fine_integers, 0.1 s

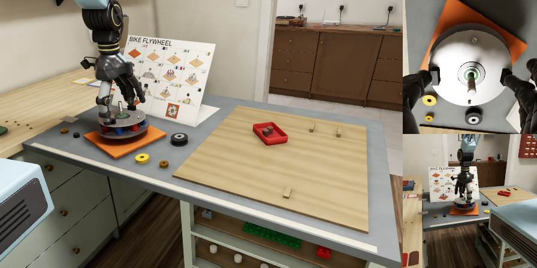R 678 83 111, 3 0 -100, 100 -3 3, 116, tips 0 -72 176, 30 94 176, 0 67 178, -30 94 176. Camera -69 -413 474, 84 25 -48, 28 -96 -2
67761,8260,11058,22458,21757,334,11602,0,-7227,17642,3034,9409,17627,0,6706,17825,-3034,9445,17649

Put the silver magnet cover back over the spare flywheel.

67762,8273,11042,22499,21809,245,10086,0,-5716,17723,3034,9499,17630,0,4106,17824,-3034,9479,17610
